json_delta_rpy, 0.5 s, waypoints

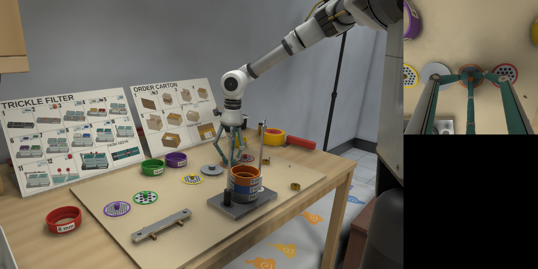R 335 -599 848, 0 0 -100, -90 -43 0, 9, tips 0 -11 198, 9 6 199, -10 6 199. Base. Camera 209 391 1301, 22 -92 -33, -97 -24 2

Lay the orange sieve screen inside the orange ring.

{"arm": {"position": {"x": -0.7, "y": 57.7, "z": 65.3}, "grip": 0.00, "thumb": {"thumb_x": 0.0, "thumb_y": 7.6, "thumb_z": -2.0}, "index": {"index_x": -10.8, "index_y": -6.9, "index_z": -4.8}, "middle": {"middle_x": 10.9, "middle_y": -6.0, "middle_z": -4.0}}}
